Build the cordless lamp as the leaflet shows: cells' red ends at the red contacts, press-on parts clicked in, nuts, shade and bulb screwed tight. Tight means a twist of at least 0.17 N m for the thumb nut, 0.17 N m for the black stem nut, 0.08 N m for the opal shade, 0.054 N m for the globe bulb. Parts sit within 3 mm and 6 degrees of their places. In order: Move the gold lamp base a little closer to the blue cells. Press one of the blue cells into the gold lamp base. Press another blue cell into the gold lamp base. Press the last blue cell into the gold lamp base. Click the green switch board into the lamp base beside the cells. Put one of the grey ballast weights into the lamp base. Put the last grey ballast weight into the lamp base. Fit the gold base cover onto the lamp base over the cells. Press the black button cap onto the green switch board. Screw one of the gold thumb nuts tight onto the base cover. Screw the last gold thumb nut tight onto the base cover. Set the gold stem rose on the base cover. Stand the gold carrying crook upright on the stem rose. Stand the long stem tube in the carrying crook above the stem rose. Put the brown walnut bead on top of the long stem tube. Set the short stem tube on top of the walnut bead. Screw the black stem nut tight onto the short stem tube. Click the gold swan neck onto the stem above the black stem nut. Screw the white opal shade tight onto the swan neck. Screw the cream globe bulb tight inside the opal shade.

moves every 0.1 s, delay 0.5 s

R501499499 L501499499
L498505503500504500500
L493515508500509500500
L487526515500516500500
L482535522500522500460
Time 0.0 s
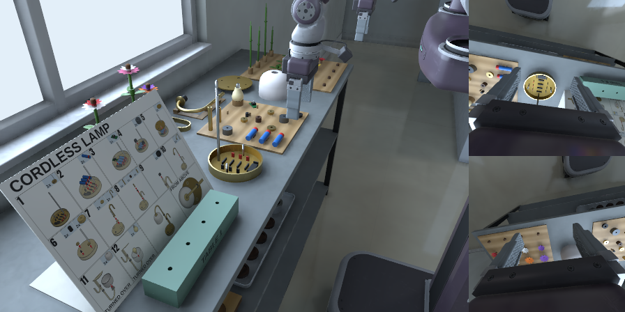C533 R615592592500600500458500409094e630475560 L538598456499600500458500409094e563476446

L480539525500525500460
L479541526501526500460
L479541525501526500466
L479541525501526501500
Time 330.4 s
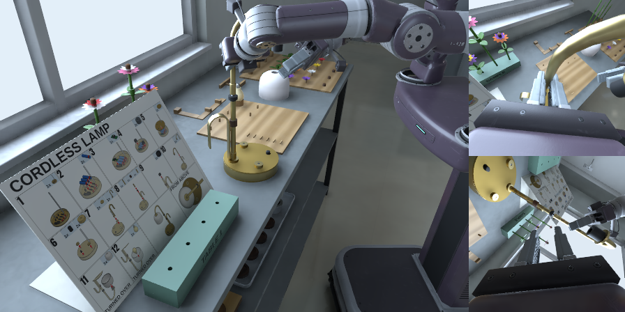C533 R529591493421528446525434429030e609517525 L498575472474558577595500532012e582545430

R478515480516503514500
R482508487509502507500 L502506500
R487503493
R493500497501500501500
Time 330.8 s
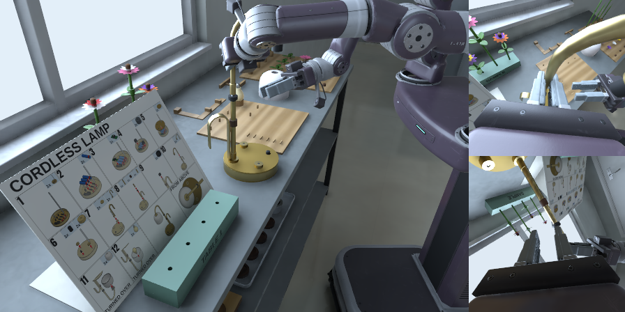C533 R518601482411519459534470411030e599528515 L498575472473558577595500532012e582545430

hold
hold
hold
R495500497
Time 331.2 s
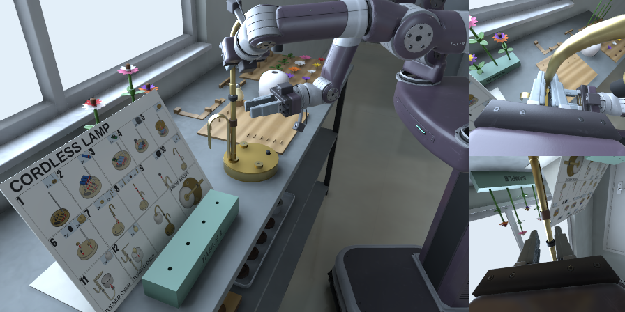C533 R507607474406509467533499406030e591541505 L498575472473558577595500532012e582545430

R488500495
R485501494
R485501494499500499500
R487500495
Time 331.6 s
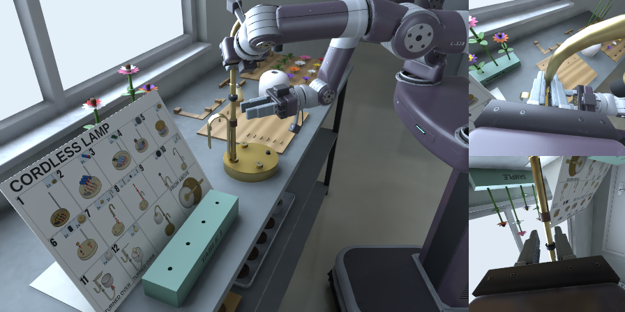C533 R506607473406508467533501406030e590542505 L498575472473558577595500532012e582545430

R491500496
R495499498
hold
hold
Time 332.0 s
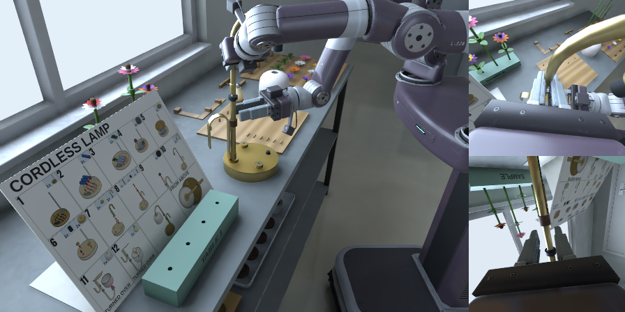C533 R499608470406509467533500406030e587545504 L498575472473558577595500532012e582545430

R501500500500500500470
hold
hold
hold
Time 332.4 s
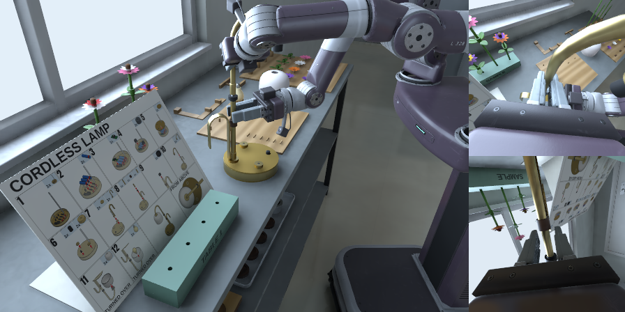C533 R496608469406509467533499406030e586546503 L498575472473558577595500532012e582545430

hold
hold
hold
hold
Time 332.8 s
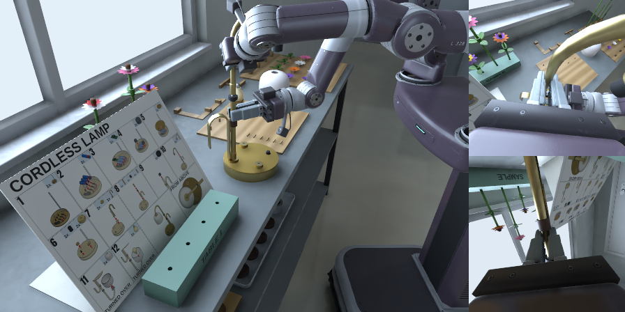C533 R496608469406509467533500406012e586546503 L498575472473558577595500532012e582545430

hold
hold
R500502499 L502504500
R500504499 L502502500
R500506500 L502501500
R501507500 L502499500
R501508500
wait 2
R501509500 L502496500
R501510500 L502494500
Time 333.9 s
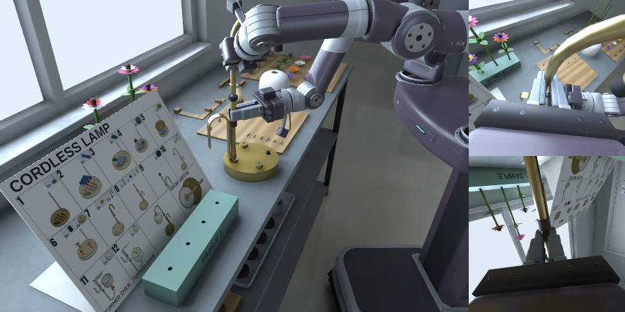C533 R496608469406508467533499406012e586546503 L498575472473558577595500532012e582545430

R501511500 L502491500
L502488500
R501512500 L502486500
L501494499
L501497499
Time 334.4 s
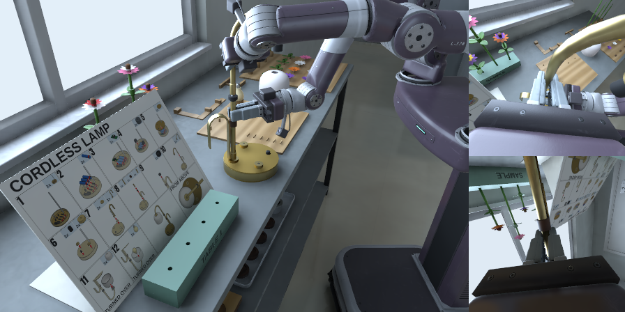C533 R496608469406507467533499406012e586547503 L498575472473558577595500533012e582545430

hold
hold
hold
hold
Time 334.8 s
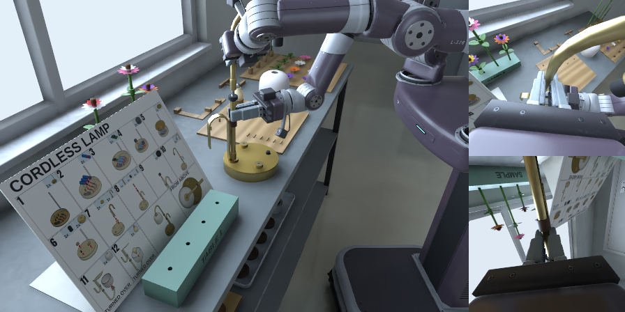C533 R496608469406506467533500406012e586547503 L499572472474559577595499533012e582544430

L499500500
L498500500
hold
hold
hold
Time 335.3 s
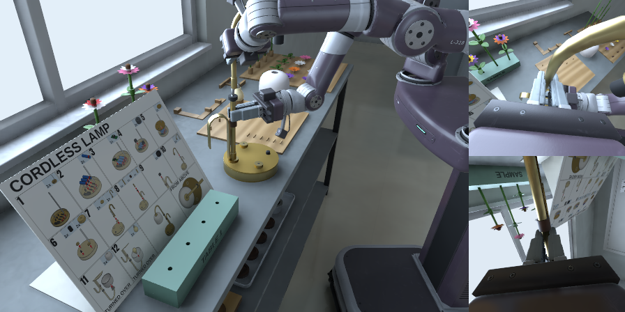C533 R496608469406506467533500406012e586547503 L499571472474559577595499533012e582544430

R501508500 L500500500
R501505500
R501502500
R501500500501500498516
hold
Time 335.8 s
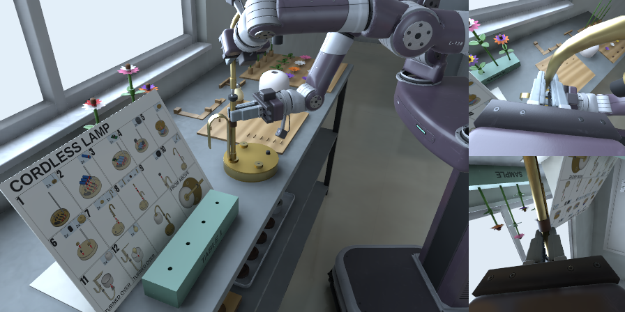C533 R496608469406506467533500406012e586547503 L498571472474559577595499533012e581544430

hold
hold
R504498502
R512497505
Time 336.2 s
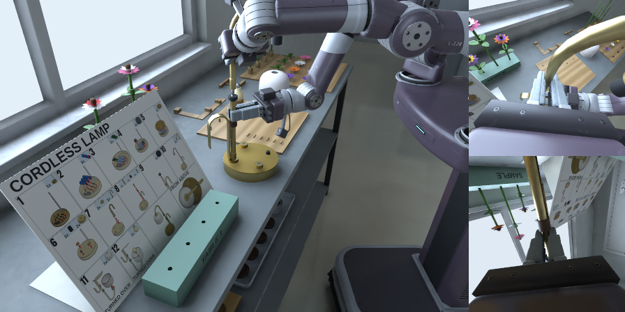C533 R496609469406508466534500406021e586547503 L498572472474559577595499533012e581544430

R521496509498500498500
R531489514491500493500
R538483519483500488540
R540478523477499483540
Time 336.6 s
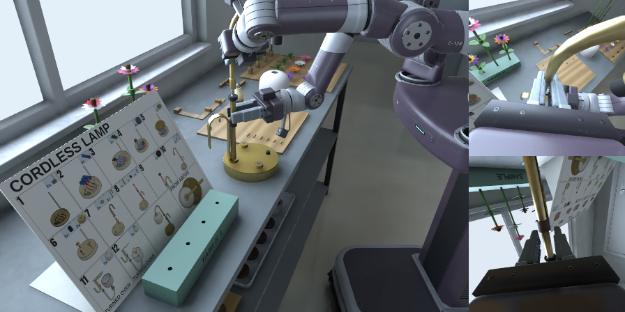C533 R496608469406508467533500406028e586546503 L498572472474559577595499533012e582544430

R538475524473499480540
R537475523471499479540
R537474523471499479540
R537473523471498479540
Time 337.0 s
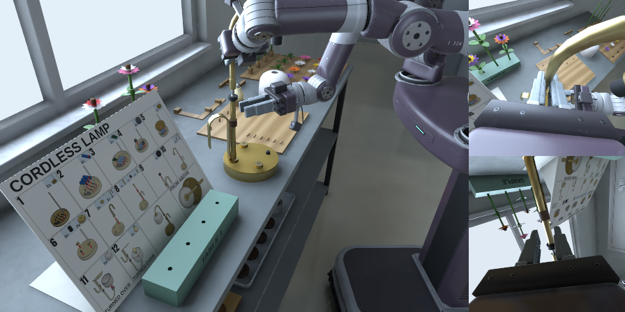C533 R509604475407514465533484407028e594536507 L498572472474559577595499532012e582544430

R538473523471498479526
R538473523472499479500
R538473522472499480500
R535475519474499482500
